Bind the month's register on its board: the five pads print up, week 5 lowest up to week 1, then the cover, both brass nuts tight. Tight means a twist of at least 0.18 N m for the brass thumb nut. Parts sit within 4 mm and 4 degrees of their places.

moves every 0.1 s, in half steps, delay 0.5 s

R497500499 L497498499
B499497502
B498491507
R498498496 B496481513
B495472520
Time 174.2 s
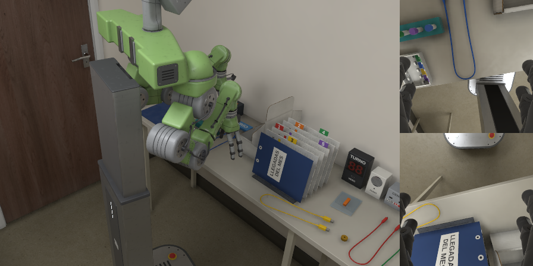C534 R536738589500600500452500588126t518426647i518574647m482574647r482426647e498704528 L531738677500600500548500412126t518574647i518426647m482426647r482574647e473699633

B493462527
B492454533
L501498493 B491447537
B490441541
B489437545
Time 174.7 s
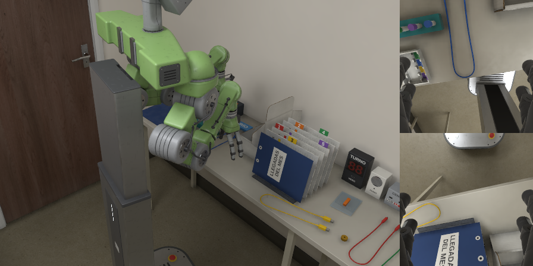C534 R536738587500600500450500587126t518426647i518574647m482574647r482426647e500704525 L529738676500600499550500413126t518574647i518426647m482426647r482574647e472699630

B489434548
B490433549
B490432548
B489433547
B489436545
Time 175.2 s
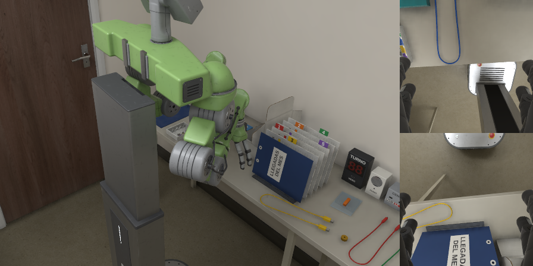C534 R543738569500600500438500579126t518426647i518574647m482574647r482426647e517704502 L524738656500600500562500421126t518574647i518426647m482426647r482574647e474699602

B490440543
B491446539
B492453534
R497500504 B493461528
B494470522
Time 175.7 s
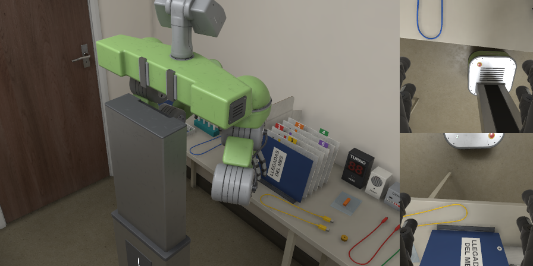C534 R554738551500600500426500567126t518426647i518574647m482574647r482426647e539704481 L521738633500600500574500433126t518574647i518426647m482426647r482574647e480699572

B495479515
B497488508
hold
hold
hold
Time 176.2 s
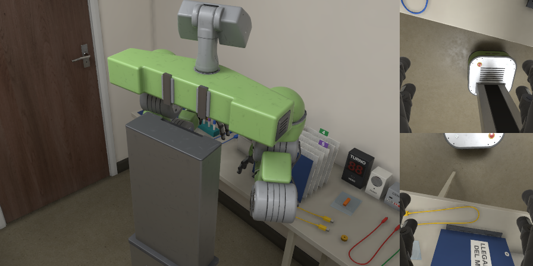C534 R563738540500600500419499559126t518426647i518574647m482574647r482426647e554704470 L521738618500600500581500441126t518574647i518426647m482426647r482574647e486699555

hold
hold
hold
R506498499501496497500t500503500i500498500m500498500r500502500 L492500497503498501500t500497500i500503500m500503500r500497500
R512498507500492491500t500508500i500492500m500492500r500508500 L477506502503496501500t500492500i500509500m500509500r500491500
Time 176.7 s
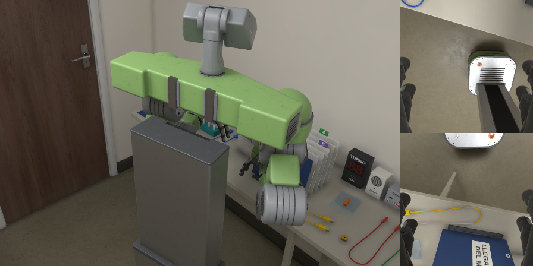C534 R564738539500600500418500557126t518426647i518574647m482574647r482426647e559704467 L520738616500600500582500443126t518574647i518426647m482426647r482574647e489699550

R525498519499484483500t500512500i500488500m500488500r500512500 L454514510504492500500t500488500i500512500m500512500r500488500
R539496531497478475500t500511500i500489500m500489500r500511500 L434520515507488501500t500489500i500511500m500511500r500489500
R553494542497470466500t500508500i500489500m500489500r500511500e502516543 L415524517510484502500t500492500i500511500m500511500r500489500e486516489
R564492547497462460500t500506500i500489500m500489500r500511500 L405524518511480504500t500494500i500511500m500511500r500489500
R572492550497458455500t500504500i500489500m500489500r500511500 L397518515508476503500t500495500i500511500m500511500r500489500
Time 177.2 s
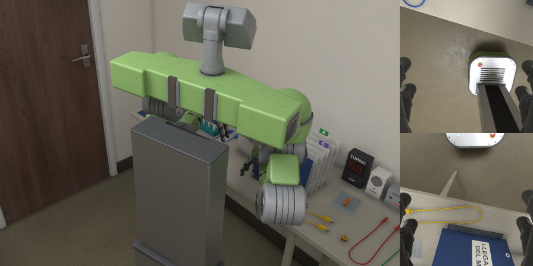C534 R566738539502600500416502555125t518430647i518571647m482571647r482429647e559703468 L519739616499600501583501444125t518571647i518430647m482430647r482570647e488700549

R576490553496456453500t500505500i500489500m500489500r500511500 L395510511505472502500t500495500i500511500m500511500r500489500
R570484556495456452500t500507500i500489500m500489500r500511500 L391504507501468502500t500493500i500511500m500511500r500489500
R563474559492456451500t500508500i500489500m500489500r500511500 L389498503497466504500t500492500i500511500m500511500r500489500
R551460562491456451500t500509500i500489500m500489500r500511500 L388494501495464503500t500491500i500512500m500512500r500488500
R545452563488458450500t500509500i500488500m500488500r500512500 L388492501494464501500t500491500i500512500m500512500r500488500
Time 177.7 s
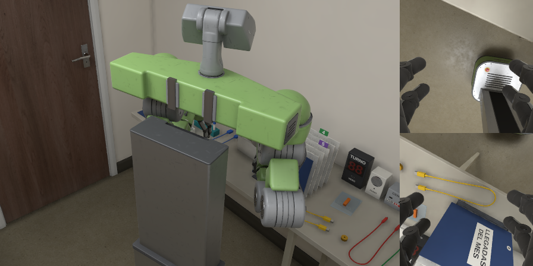C534 R579737549527596501409526533095t518443647i518554647m482554647r482446647e559705476 L500744620498600507589505456095t518557647i518446647m482446647r482554647e483705545

R540444563487458449500t500509500i500488500m500488500r500512500 L390492501494462501500t500491500i500512500m500512500r500488500
R536444563487458449500t500508500i500488500m500488500r500512500 L389490499495462503500t500492500i500511500m500511500r500489500
R533440562485460449500t500511500i500487500m500487500r500513500 L389490499496464502500t500489500i500506500m500506500r500494500
R527440562485460449500t500512499i500487499m500487499r500513499 L389490499497464499500t500488500i500504500m500504500r500496500
R514434562484462448500t500512499i500488499m500488499r500512499 L391492498497464499500t500492500
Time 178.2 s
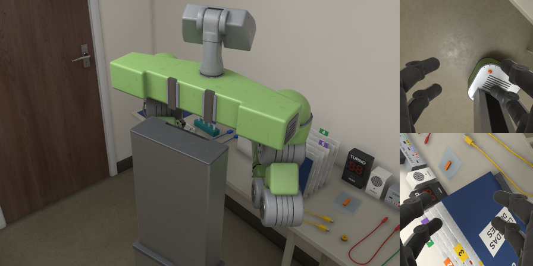C534 R596730565561578512422562496069t518454647i518538647m482538647r482462647e559709485 L472744622495600504598505483068t518546647i518462647m482462647r482538647e478704545

R499430560482464447500t500513500i500494500m500494500r500506500 L395494496500464500500t500494498i500512497m500512497r500488497
R488426559482466447500t500512500i500496500m500496500r500504500 L396494495502466499500t500497500i500501500m500501500r500499500
R485424558482468447500i500499500m500499500r500501500 L400494494504468498500t500494499i500506498m500506498r500494498
R484424556482468447500t500505498i500488496m500488496r500512496 L413494492504472498500t500498501i500495501m500495501r500505501
R480426556481468445500t500502500i500499500m500499500r500501500 L430494493504476498500
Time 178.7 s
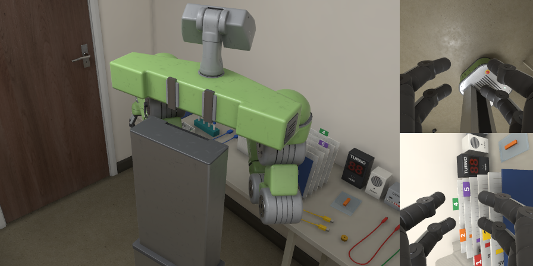C534 R605715582582549529462585464034t518470647i518520647m482520647r482480647e558710491 L443743622496600498599504516040t518530647i518474647m482474647r482526647e471700551

R471430551481470445500t500504499i500495498m500495498r500505498 L453494493504484498500
R460432547482474442500t500511496i500487494m500487494r500513494 L471496496502490499500
R447434542482476442500t500499501i500502501m500502501r500498501 L488498497
R439438540482476442500t500498502i500507503m500507503r500494503 L496498497501498502500
R435440537483478444500i500510504m500508503r500492503
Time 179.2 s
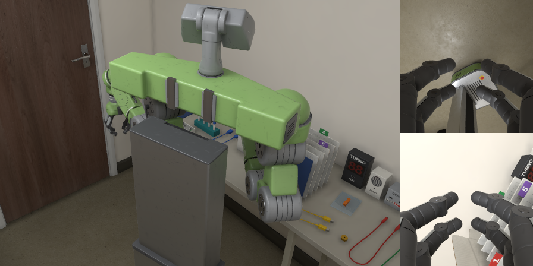C534 R602695599586515548516583446011t518484646i518511645m482511645r482489645e557710495 L418742621499600499590501543030t518524646i518478646m482478646r482522646e460696558

R438442533485478445500
R447448529487482453500
R459460521489484463500
R473472513493488475500
R486484507495492485500
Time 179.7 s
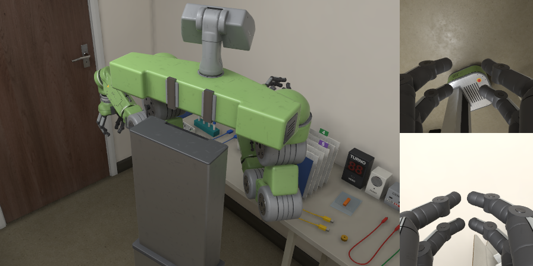C534 R587676613571481568567548443011t518486647i518512646m482513646r482488646e555710497 L413741621500600500587500549033t518525647i518475647m482475647r482525647e456695559

R494492501498496492500
hold
hold
hold
R501498497
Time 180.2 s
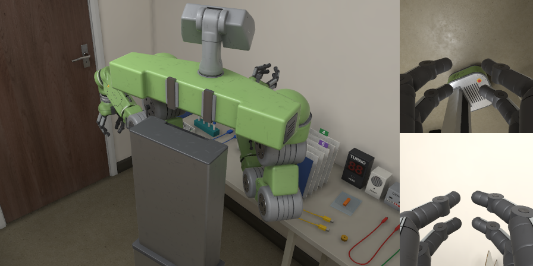C534 R577666619555469577583521449012t518486647i518514647m482514647r482486647e555709497 L413741621500600500587500549033t518525647i518475647m482475647r482525647e456695559

hold
L500496496
hold
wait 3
R502498499498500496500
R503494505497500493500
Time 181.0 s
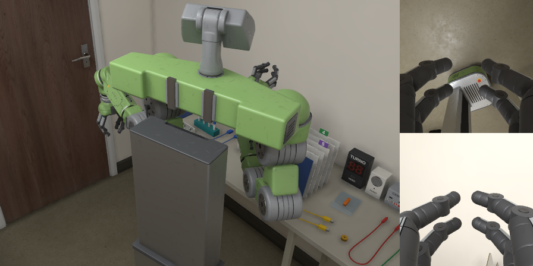C534 R576666619554468578584519449012t518486647i518514647m482514647r482486647e555709497 L413741621500600500587500549033t518525647i518475647m482475647r482525647e456695559

R503492512496498486500
R504490518493496481500
R507490523491496476500
R506486528488496470500
R509486533488494464500
R509488538485492458500
R511490539482492453500
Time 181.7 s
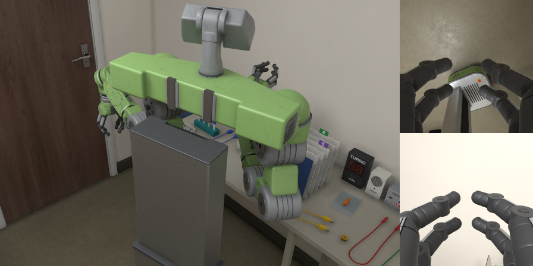C534 R576665621552467579585514450012t518486647i518514647m482514647r482486647e555708498 L413741620500600500587500549033t518525647i518475647m482475647r482525647e456695559

R512490541483492449500
R514494540483490444500
R518500538483490440500
R521504536482488438500
R523508531483488435500e536494530
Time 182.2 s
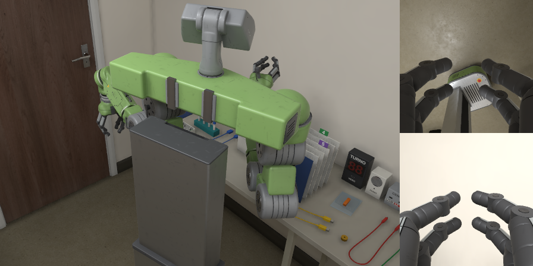C534 R578663630538462584587484453012t518486647i518514647m482514647r482486647e558706502 L413741620500600500587500549033t518525647i518475647m482475647r482525647e456695559

R527514525483486431500e539484526
R531518514487484429500e544480524
R537526505486482427500e548478522
R541530494489480425500e551476520
R547536482489478425500e554476517
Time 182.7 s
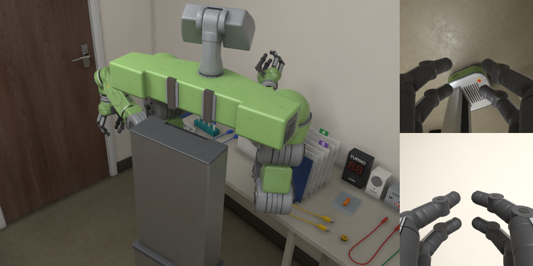C534 R581662642509464593567433467012t518486647i518514647m482514647r482486647e566705510 L413741620500600500587500549033t518525647i518475647m482475647r482525647e456695559

R551540472492478426500e555474514
R556544459494476426500e557470509 Le497510504
R561546445495474427500e560470505
R564548435496472429500e560470501 L500498496
R569548426496470431500
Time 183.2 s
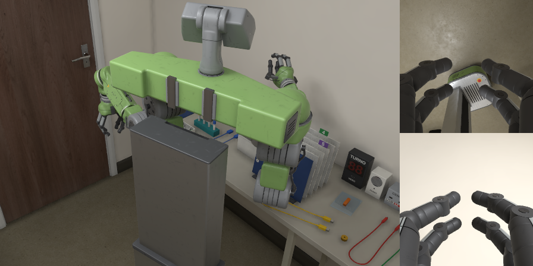C534 R588668645480477595522404481012t518486647i518514647m482514647r482486647e575701515 L413741620500600500587500549033t518525647i518475647m482475647r482525647e456695559

R573550415498468435500
R576550407499468436500e559472494
R576546403501466440500e558468491 L501498497
R577544400500466443500e553464486 Le501500502
R576542398500468447500e550466483 Le501504502
